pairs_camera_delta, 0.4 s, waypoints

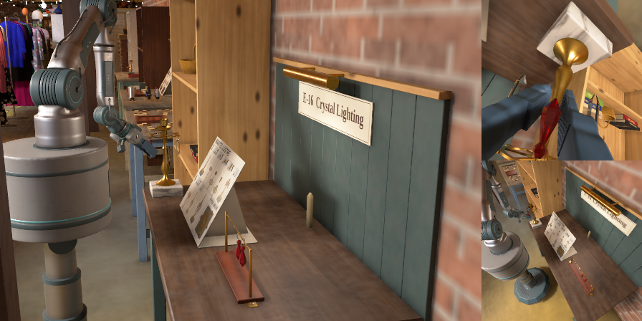R -355 -29 2218, 59 56 58, -62 -15 77, 15. Base. Camera 681, 0 -97 -24

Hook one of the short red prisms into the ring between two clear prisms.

position x=-1 y=+7 z=+1 rotation rx=+0.0 ry=+0.0 rz=+0.0 grip=-5
